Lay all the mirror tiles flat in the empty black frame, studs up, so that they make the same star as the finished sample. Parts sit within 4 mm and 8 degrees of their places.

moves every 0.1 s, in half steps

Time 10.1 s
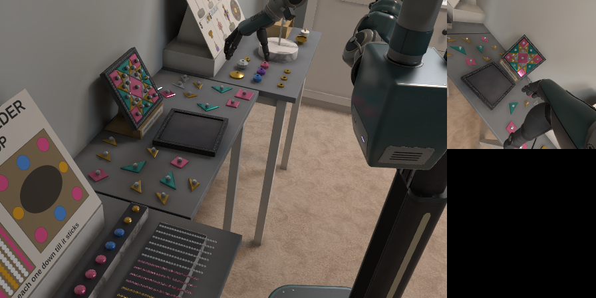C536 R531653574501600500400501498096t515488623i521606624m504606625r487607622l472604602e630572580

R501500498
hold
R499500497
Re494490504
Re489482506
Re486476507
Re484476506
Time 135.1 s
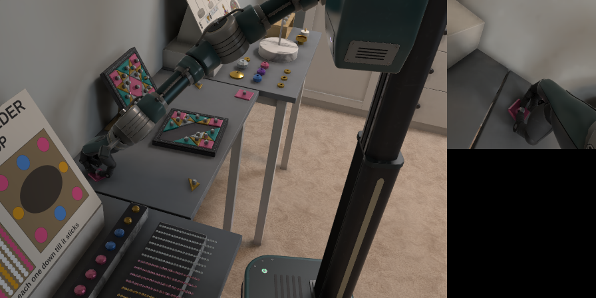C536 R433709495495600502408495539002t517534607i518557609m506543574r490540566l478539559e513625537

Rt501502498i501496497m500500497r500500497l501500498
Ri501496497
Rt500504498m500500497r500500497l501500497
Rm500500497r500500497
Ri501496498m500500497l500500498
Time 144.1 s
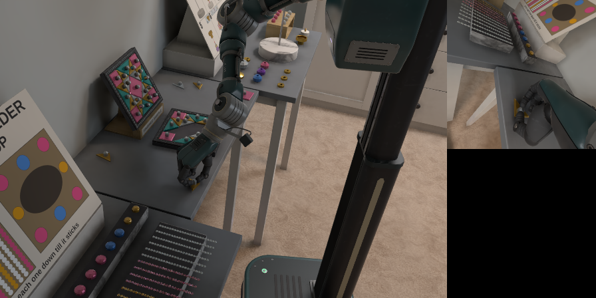C536 R497709491496600497419495442001t518534606i519557608m506544568r490540560l479540555e522627583

R501446503500502500500
R495442517500512500500m500500497r500501498l500501498e494472524
R489454539500526500500e504480530
R481470568500546500500e522492540
R474482589500560500500e533502545
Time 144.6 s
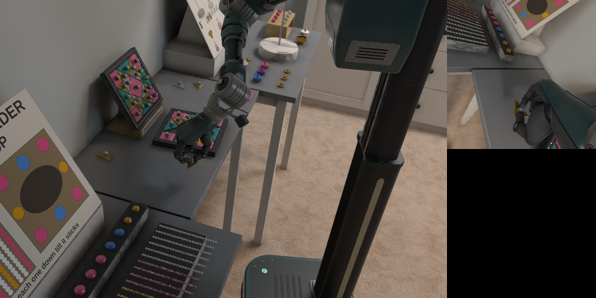C536 R494697502495600498407495463001t518534606i519557608m506544565r490541558l478541552e523622590

R472490599500566500500e536504542
R471496601502568501500e534506537
R469498600502568501500e530504531
R471502601503568499500e526504525
R471506601501570498500e522504519
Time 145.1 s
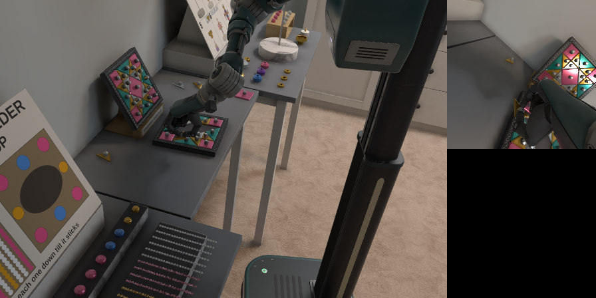C536 R485696529495600501403495524001t518534606i519557608m506544565r490541558l478541552e531624600

R470508598500568500500e520504515
R473510586502558501500e515504511
R480510570502546501500e509504504
R489512539502528501500
R496512514500512500500
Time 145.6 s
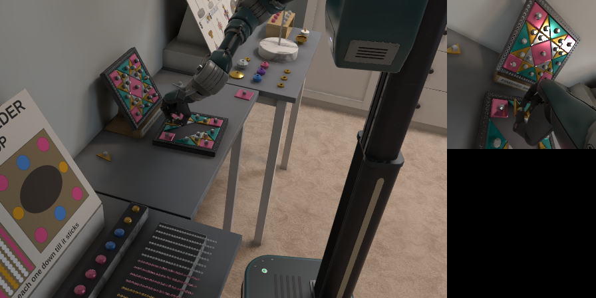C536 R480699547496600503421495561001t518534606i519557608m506544565r490541558l478541552e535625602

R500508500
R501502498502500501500
hold
hold
R503512497
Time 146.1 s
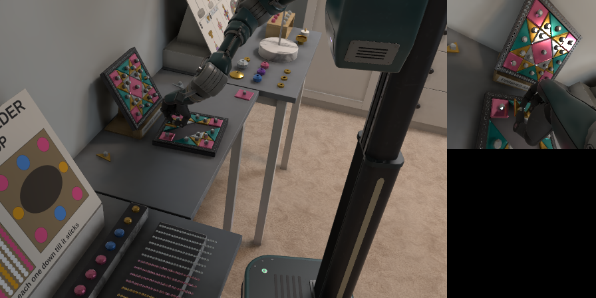C536 R479700548496600503421495561001t518534606i519557608m506544565r490541558l478541552e535625602

R503526497500498500500
R503528497
R501520498
R496512498
R495506498
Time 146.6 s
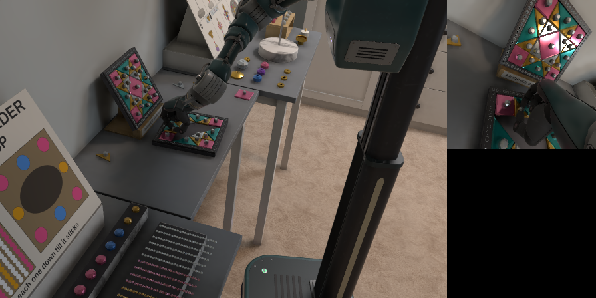C536 R479706547496600503421495561001t518534606i519557608m506544565r490541558l478541552e536627600

R497502497
R499502497
hold
hold
hold
R503498499t500501499i500498499
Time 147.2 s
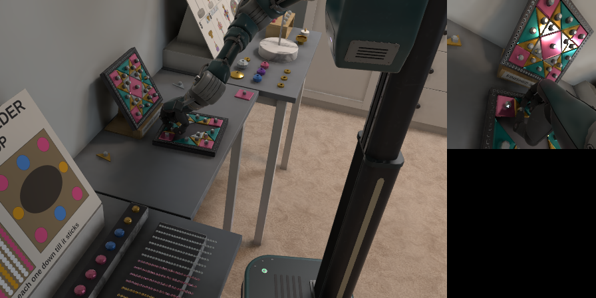C536 R479707547496600503421495561001t518534606i519557608m506544565r490541558l478541552e535628600

R503496499t500499500i500499500
Ri500501500
Rt500498500i500502500
R501496498t500498500i500503499
R501490498t500497501i500503500
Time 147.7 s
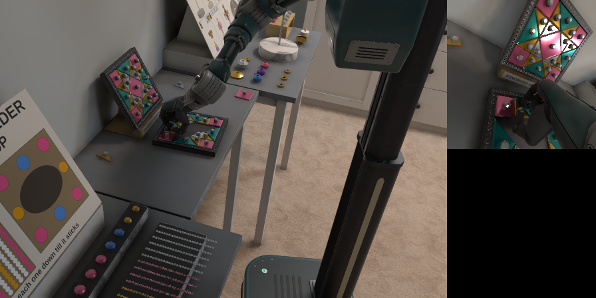C536 R479706547496600503421495561005t518532606i518559608m506544565r490541558l478541552e535628600

R503468499t499492500i499509500m500500504r500500502l500500502
R507448499499500497500t499490500i498514500m500500506r500499504l500500503e496474520
R522444501497500497500t498485503i498517500m500500506l500499503e501470527
R539454511497500497500t497484510i498517508m500500505l500500502
R546468544496500494500t498485515i498517517m500500504r500500502l500500502
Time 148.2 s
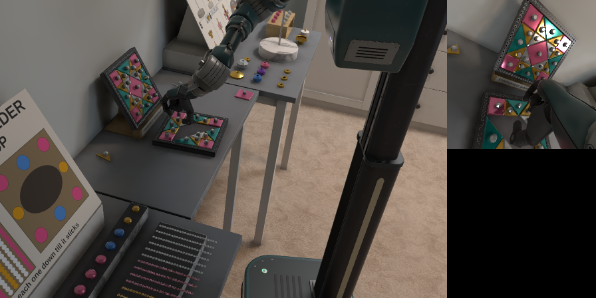C536 R483695548497600501421497561032t516515611i516579611m506543571r490540562l478540556e536622605

R538480578496498494500t502483513i499517515r500500502
R515488600496500494500t502486507i500513507r500500502l500500502
R491492605496498494500t501492502r500500502e546442560
R466494603496488494500t499496501r500500502l501500501e537440549
R453498597495476496500t498499500r500500502e533446539
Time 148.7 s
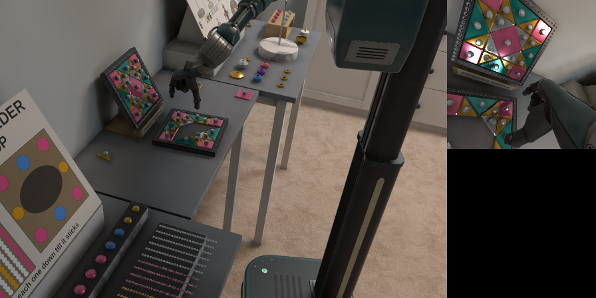C536 R484692573504600498418504558060t516496624i515599625m506543574r490540565l478540558e549609621

R441500590496460494500l501499501
R432502584496448494500
R422504573498442495500
R418508562497442497500
R418508547499448497500
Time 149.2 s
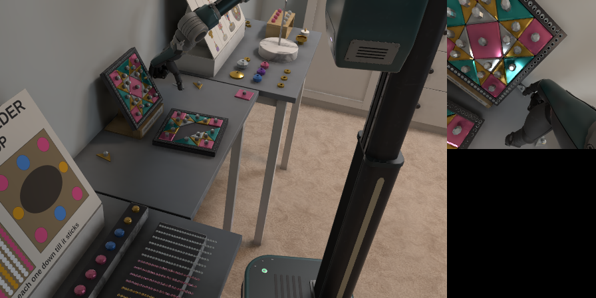C536 R466694594512599498402512516060t515496624i515599625m506543574r490540566l479539559e549601624

R428512534499458497500e442494472
R455516517501474498500
R480520506502488501500
R501518498
hold
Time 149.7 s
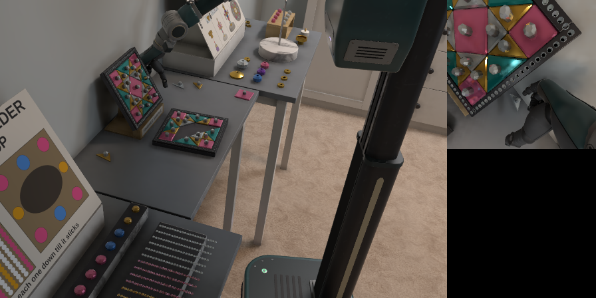C536 R455699600514599501401514495060t515496624i515599625m506543574r490540566l479539559e540602619

R503500497500500500500
hold
hold
hold
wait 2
R504496495
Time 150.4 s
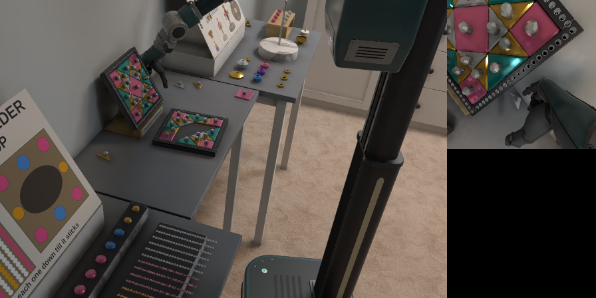C536 R455699600514599501401514495060t515496624i515599625m506543574r490540566l479539559e540602619

hold
hold
hold
R501510498
R499520497
R502522496
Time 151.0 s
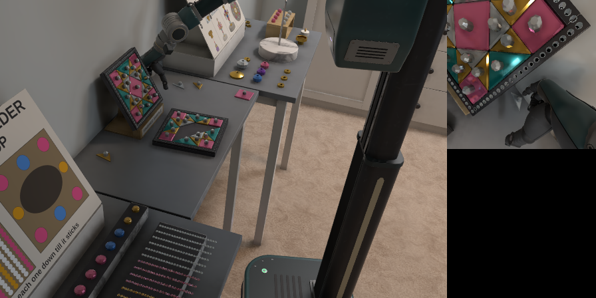C536 R455701599514599500401514495060t515496624i515599625m506543574r490540566l479539559e539603618

R505516498
R514508498
R523502497
R531498499
R535498500
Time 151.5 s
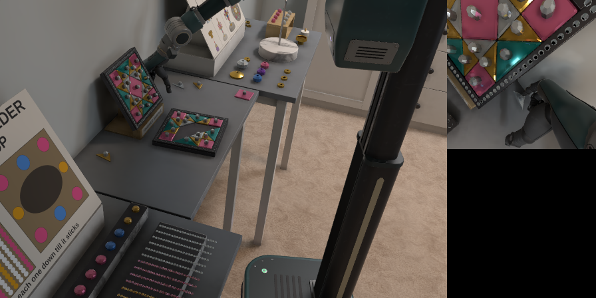C536 R459703600514599501401514495060t515496624i515599625m506543574r490540566l479539559e541604619

R538498499
R538498499
R532498497
R521496496
R510492498
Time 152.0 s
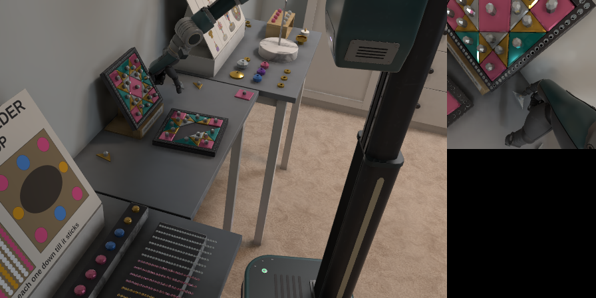C536 R466703600513599501401513495061t515496624i515599625m506543574r490540566l479539559e547602623

R501484498
R500472496
R502464496
R503472499
R503488497
